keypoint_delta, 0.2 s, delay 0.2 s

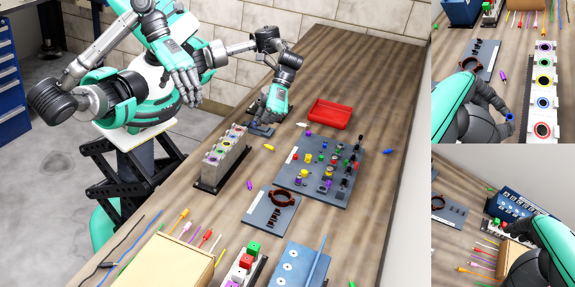R -53 505 934, 0 100 0, 78 0 -62, 96, tips 15 -12 123, 21 106 124, 4 106 125, -13 107 122, -28 104 102. L 183 722 1166, -43 90 10, -7 -15 99, 1, tips 15 -35 124, 16 -57 125, 6 -45 63, -10 -43 56, -22 -42 51. Base. Camera 1744, 4 57 82, 100 -7 0

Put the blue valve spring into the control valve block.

R500500500t500500500 L462510485462479489456474498t501493498i501507498m500501502r500500501l500501501 B500500500
